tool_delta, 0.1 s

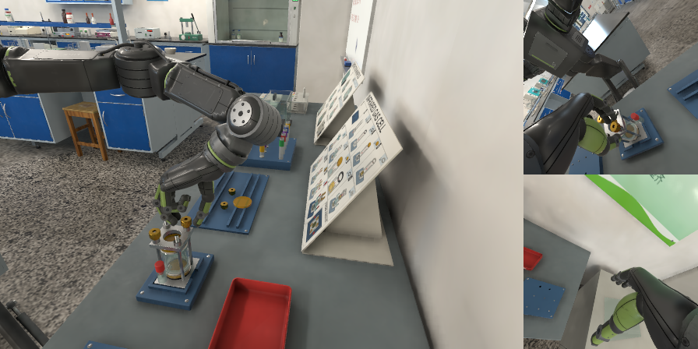R -297 45 41, 0 100 0, 90 0 -44, 96, tips 15 -12 123, 21 106 124, 4 106 125, -13 107 122, -28 104 102. L -132 330 440, -11 99 -12, 99 10 -11, 25, tips 15 -27 124, 23 -67 125, 6 -67 125, -10 -40 66, -22 -39 60. Base. Camera 467, 1 48 88, 100 -1 0

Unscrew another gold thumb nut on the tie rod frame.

R500499499500500500500 L501501500504505535493t500496500i500504500m500504500l500500500 B500500500
